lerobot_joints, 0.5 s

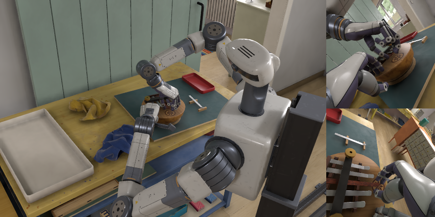R joints 119 28 -125 96 -52 103 22, 450 -204 904, 1 0 -100, -84 -54 0, 20, tips 15 29 124, 24 64 125, 6 64 125, -10 40 66, -22 39 60. L joints 42 20 -54 114 47 -45 4, 476 -130 877, 24 -54 -81, -32 74 -59, 30, tips 15 -24 124, 21 -69 125, 4 -69 125, -12 -70 122, -27 -72 109. Torso joints 569. Base. Camera -140 915 1748, 40 -73 -56, -86 -51 4
{"right_j1.pos": 118.9, "right_j2.pos": 28.4, "right_j3.pos": -125.2, "right_j4.pos": 96.5, "right_j5.pos": -51.8, "right_j6.pos": 103.0, "right_j7.pos": 22.0, "right_grip.pos": 20, "right_thumb_x.pos": 15.1, "right_thumb_y.pos": 29.3, "right_thumb_z.pos": 124.4, "right_index_x.pos": 23.8, "right_index_y.pos": 64.2, "right_index_z.pos": 125.3, "right_middle_x.pos": 5.9, "right_middle_y.pos": 63.6, "right_middle_z.pos": 125.4, "right_ring_x.pos": -10.0, "right_ring_y.pos": 40.1, "right_ring_z.pos": 66.4, "right_little_x.pos": -21.6, "right_little_y.pos": 39.1, "right_little_z.pos": 60.0, "left_j1.pos": 42.2, "left_j2.pos": 19.9, "left_j3.pos": -54.0, "left_j4.pos": 114.4, "left_j5.pos": 46.6, "left_j6.pos": -44.6, "left_j7.pos": 4.0, "left_grip.pos": 31, "left_thumb_x.pos": 15.0, "left_thumb_y.pos": -24.1, "left_thumb_z.pos": 124.3, "left_index_x.pos": 21.0, "left_index_y.pos": -69.0, "left_index_z.pos": 124.9, "left_middle_x.pos": 3.7, "left_middle_y.pos": -69.3, "left_middle_z.pos": 124.9, "left_ring_x.pos": -12.4, "left_ring_y.pos": -69.9, "left_ring_z.pos": 121.6, "left_little_x.pos": -27.4, "left_little_y.pos": -71.9, "left_little_z.pos": 109.3, "t1.pos": 568.6, "forward.pos": 0.0, "left.pos": 0.0, "turn_left.pos": 0.0}

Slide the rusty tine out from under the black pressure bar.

{"right_j1.pos": 118.5, "right_j2.pos": 28.4, "right_j3.pos": -125.3, "right_j4.pos": 96.3, "right_j5.pos": -52.0, "right_j6.pos": 102.8, "right_j7.pos": 21.8, "right_grip.pos": 2, "right_thumb_x.pos": 15.2, "right_thumb_y.pos": 37.6, "right_thumb_z.pos": 124.4, "right_index_x.pos": 23.9, "right_index_y.pos": 53.8, "right_index_z.pos": 125.5, "right_middle_x.pos": 5.9, "right_middle_y.pos": 53.5, "right_middle_z.pos": 125.5, "right_ring_x.pos": -10.0, "right_ring_y.pos": 40.1, "right_ring_z.pos": 66.4, "right_little_x.pos": -21.4, "right_little_y.pos": 39.1, "right_little_z.pos": 60.1, "left_j1.pos": 42.2, "left_j2.pos": 19.8, "left_j3.pos": -54.3, "left_j4.pos": 113.8, "left_j5.pos": 46.7, "left_j6.pos": -45.1, "left_j7.pos": 4.0, "left_grip.pos": 16, "left_thumb_x.pos": 15.1, "left_thumb_y.pos": -23.9, "left_thumb_z.pos": 124.3, "left_index_x.pos": 21.0, "left_index_y.pos": -69.0, "left_index_z.pos": 125.4, "left_middle_x.pos": 3.9, "left_middle_y.pos": -60.3, "left_middle_z.pos": 123.3, "left_ring_x.pos": -12.5, "left_ring_y.pos": -70.3, "left_ring_z.pos": 121.7, "left_little_x.pos": -27.3, "left_little_y.pos": -71.8, "left_little_z.pos": 109.3, "t1.pos": 568.2, "forward.pos": -0.1, "left.pos": -0.1, "turn_left.pos": 0.0}
